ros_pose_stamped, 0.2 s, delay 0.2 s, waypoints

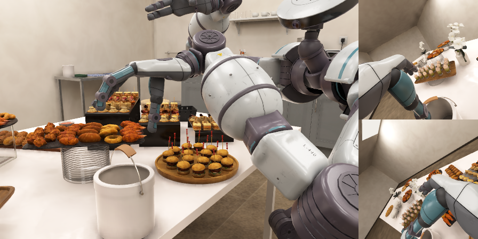R 624 -31 538, 49 83 -25, 83 -53 -14, 119, tips 21 -14 152, 30 130 154, 6 130 155. L 757 243 272, 45 20 -87, -78 -39 -49, 119, tips 21 14 151, 30 -130 153, 6 -130 154. Camera 739 887 410, -15 -96 -23, -99 15 0
right_pose: {position: {x: 0.6242, y: -0.0307, z: 0.5377}, orientation: {x: -0.713, y: -0.342, z: -0.509, w: 0.341}}
right_gripper: {position: 0.1190}
right_thumb: {thumb_x: 0.0213, thumb_y: -0.0135, thumb_z: 0.1519}
right_index: {index_x: 0.0300, index_y: 0.1295, index_z: 0.1536}
right_middle: {middle_x: 0.0057, middle_y: 0.1302, middle_z: 0.1545}
left_pose: {position: {x: 0.7571, y: 0.2431, z: 0.2717}, orientation: {x: -0.822, y: 0.509, z: -0.142, w: 0.212}}
left_gripper: {position: 0.1190}
left_thumb: {thumb_x: 0.0208, thumb_y: 0.0141, thumb_z: 0.1515}
left_index: {index_x: 0.0299, index_y: -0.1300, index_z: 0.1534}
left_middle: {middle_x: 0.0058, middle_y: -0.1298, middle_z: 0.1545}

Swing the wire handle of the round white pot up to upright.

right_pose: {position: {x: 0.6242, y: -0.0306, z: 0.5377}, orientation: {x: -0.713, y: -0.342, z: -0.509, w: 0.340}}
left_pose: {position: {x: 0.7296, y: 0.2267, z: 0.3166}, orientation: {x: -0.822, y: 0.509, z: -0.140, w: 0.212}}
left_thumb: {thumb_x: 0.0210, thumb_y: 0.0143, thumb_z: 0.1514}
left_index: {index_x: 0.0298, index_y: -0.1300, index_z: 0.1537}
left_middle: {middle_x: 0.0059, middle_y: -0.1300, middle_z: 0.1544}
